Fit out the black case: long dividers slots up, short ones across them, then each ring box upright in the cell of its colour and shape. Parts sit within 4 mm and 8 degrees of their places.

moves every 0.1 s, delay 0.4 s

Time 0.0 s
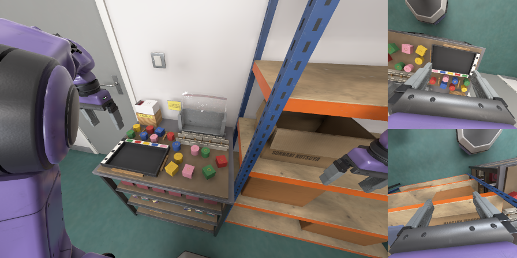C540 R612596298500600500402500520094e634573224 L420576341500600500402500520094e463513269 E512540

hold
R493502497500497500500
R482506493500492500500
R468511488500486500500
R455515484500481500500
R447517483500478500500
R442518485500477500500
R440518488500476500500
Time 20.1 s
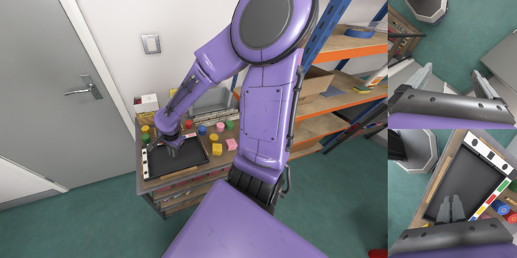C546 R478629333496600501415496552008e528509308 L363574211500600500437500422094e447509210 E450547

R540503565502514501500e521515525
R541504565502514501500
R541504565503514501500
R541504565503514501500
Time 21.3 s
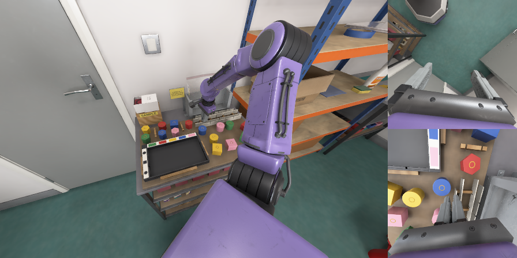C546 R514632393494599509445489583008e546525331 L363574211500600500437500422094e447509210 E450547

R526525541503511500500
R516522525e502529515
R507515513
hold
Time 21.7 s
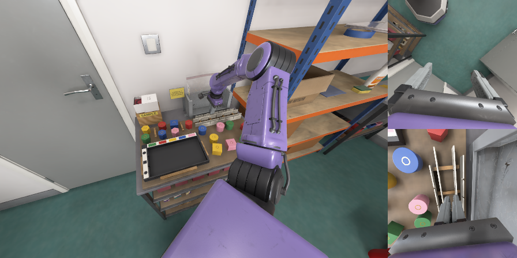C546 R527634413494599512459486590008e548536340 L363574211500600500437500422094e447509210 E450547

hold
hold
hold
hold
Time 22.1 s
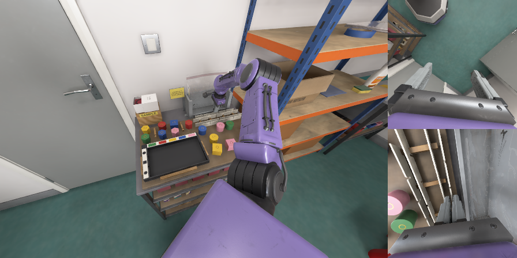C546 R535641426495599515469484594008e548546345 L363574211500600500437500422094e447509210 E450547

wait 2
R500500500
R500502500
R500503500
R500504500
R500504500
R500505500
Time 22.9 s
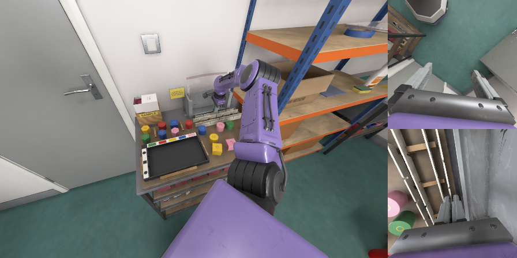C546 R535642427495599516469484594008e548547346 L363574211500600500437500422094e447509210 E450547

R500506500
R500506501
R500506501
R500506501
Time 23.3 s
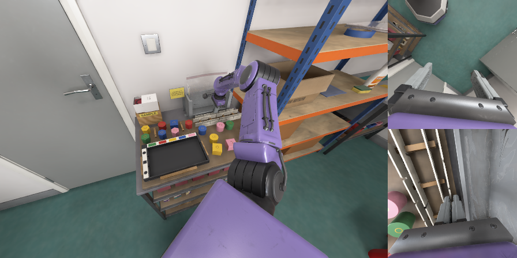C546 R535643427495599516469484594008e548547346 L363574211500600500437500422094e447509210 E450547

R500506500
R500506500
R500505500
hold
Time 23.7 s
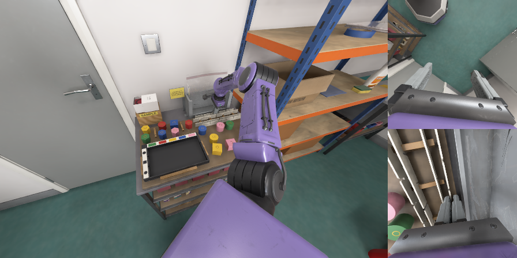C546 R535645427495599516469484594008e548548347 L363574211500600500437500422094e447509210 E450547

hold
hold
hold
R500500500500501500492
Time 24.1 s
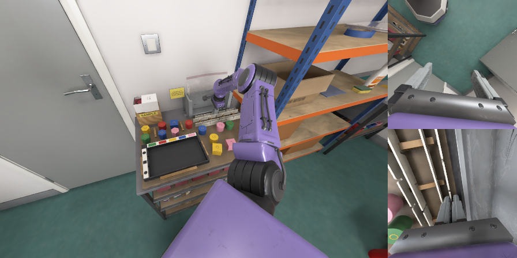C546 R535647427495599515469484594008e548550347 L363574211500600500437500422094e447509210 E450547

hold
hold
hold
R500492500
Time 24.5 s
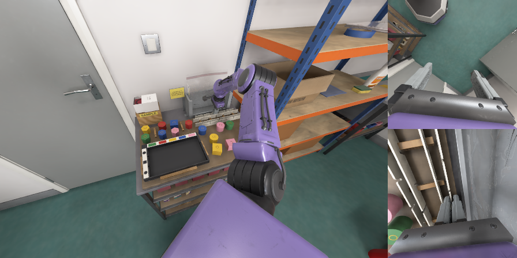C546 R535647427495599516469484594008e548550347 L363574211500600500437500422094e447509210 E450547

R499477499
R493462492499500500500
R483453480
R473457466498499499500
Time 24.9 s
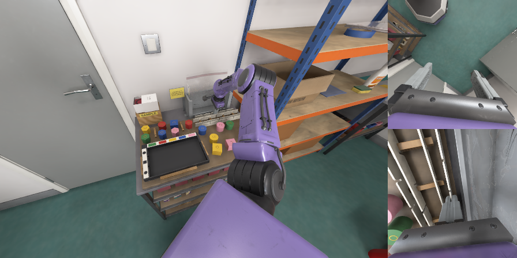C546 R535647427495599516470484594002e548550347 L363574211500600500437500422094e447509210 E450547

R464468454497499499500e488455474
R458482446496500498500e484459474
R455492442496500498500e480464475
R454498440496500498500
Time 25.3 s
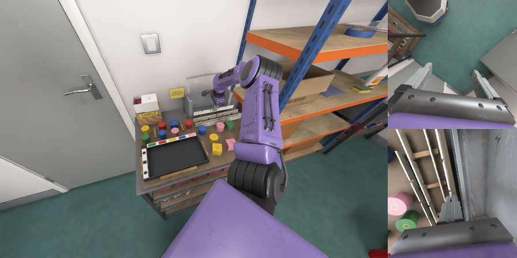C546 R532636424495599515470484594003e547543344 L363574211500600500437500422094e446509210 E450547

R453500439496499499500
R452500439496499499500
R452500439496499499500
R452500439496500499500e472482475
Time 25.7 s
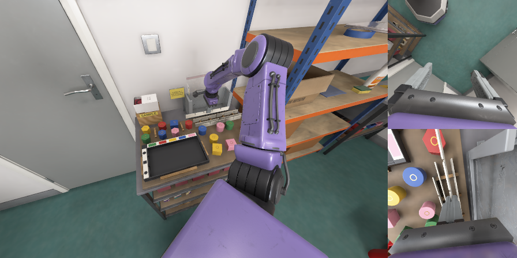C546 R519630407497599512469487594002e543530336 L363574211500600500437500422094e447509210 E450547

R453501439496500499500e473484475
R452501439496500499500e473486475
R453501439496499499500e472488475
R452501439496499498500e471490476
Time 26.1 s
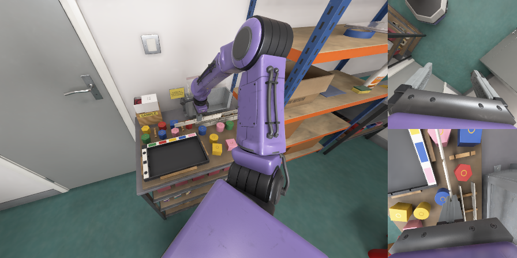C546 R504630388498600509468491595002e533521328 L363574211500600500437500422094e447509210 E450547

R453503440
R458509446496500499500
R467519457497500499500
R478524471
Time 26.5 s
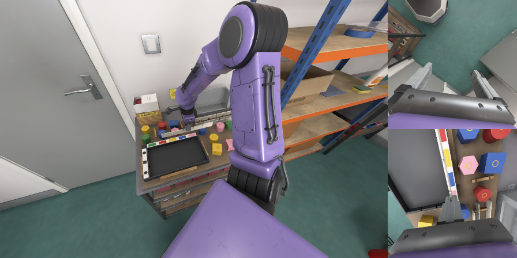C546 R489630369500600505468495595002e524516319 L363574211500600500437500422094e447509210 E450547

R488525484498500500500
R495519493
hold
hold
